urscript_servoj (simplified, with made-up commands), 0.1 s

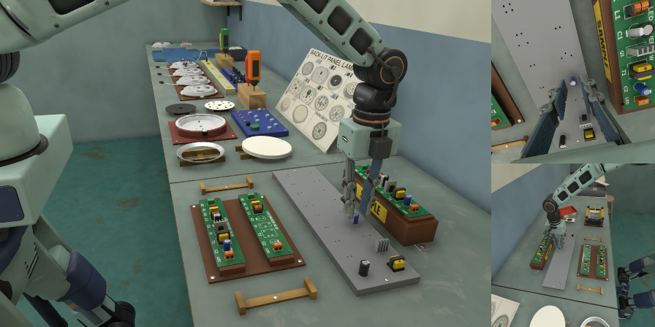R joints 9 61 13 68 -14 53 -87, 657 -20 58, 0 0 -100, 100 5 0, 25. Torso joints 400. Base. Camera 305 -591 467, 18 88 -45, 98 -20 0
servoj([0.1518, 1.0599, 0.2186, 1.1816, -0.2413, 0.9200, -1.5164])
rq_move(209)
set_torso([0.400])
set_base([0.000, 0.000, 0.0000])

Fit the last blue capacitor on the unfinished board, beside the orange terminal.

servoj([0.1502, 1.0812, 0.2154, 1.1814, -0.2449, 0.8976, -1.5138])
